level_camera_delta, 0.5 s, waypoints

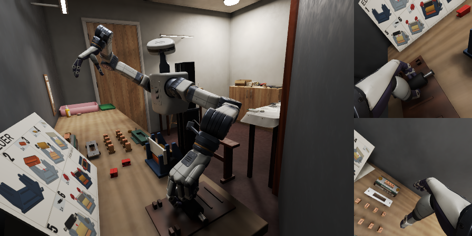R -450 -13 914, 0 100 0, -87 0 -50, 96, tips 15 -12 123, 21 106 124, 4 106 125, -13 107 122, -28 104 102. L 2 339 404, 1 100 0, 87 -1 50, 36, tips 15 -20 125, 24 -71 125, 6 -71 125, -10 -40 66, -22 -39 59. Base. Camera 370, -2 26 96, 100 6 0

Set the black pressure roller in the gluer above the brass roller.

R500500500501500500500 L500500500500500500480t503470491i498516496m500515495r500500496l501499497 B500501500
